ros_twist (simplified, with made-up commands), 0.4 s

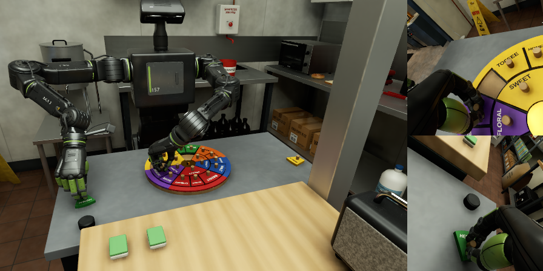R 528 -355 27, 5 -1 -100, 98 -17 5, 3, tips 15 37 124, 24 57 125, 6 55 125, -10 40 61, -21 40 55. L 478 -104 37, -3 -4 -100, 65 76 -5, 2, tips 15 -40 124, 24 -59 125, 6 -55 125, -10 -43 56, -22 -42 51. Base. Camera 1225 -246 522, -84 32 -43, 34 94 3

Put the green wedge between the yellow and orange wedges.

right_twist: {linear: {x: 0.000, y: 0.000, z: 0.024}, angular: {x: 0.00, y: 0.00, z: 0.00}}
right_gripper: {position: 0.000}
right_thumb: {thumb_x: 0.000, thumb_y: 0.000, thumb_z: 0.000}
right_index: {index_x: 0.000, index_y: 0.000, index_z: 0.000}
right_middle: {middle_x: 0.000, middle_y: 0.000, middle_z: 0.000}
right_ring: {ring_x: 0.000, ring_y: 0.002, ring_z: -0.010}
right_little: {little_x: -0.001, little_y: 0.003, little_z: -0.006}
left_twist: {linear: {x: 0.000, y: 0.000, z: 0.000}, angular: {x: 0.00, y: 0.00, z: 0.00}}
left_gripper: {position: 0.000}
left_thumb: {thumb_x: -0.001, thumb_y: 0.023, thumb_z: 0.009}
left_index: {index_x: 0.007, index_y: -0.018, index_z: 0.008}
left_middle: {middle_x: 0.000, middle_y: -0.005, middle_z: 0.000}
left_ring: {ring_x: 0.000, ring_y: 0.000, ring_z: 0.000}
left_little: {little_x: 0.000, little_y: 0.000, little_z: 0.000}
cmd_vel: {linear: {x: 0.000, y: 0.000}, angular: {z: 0.000}}
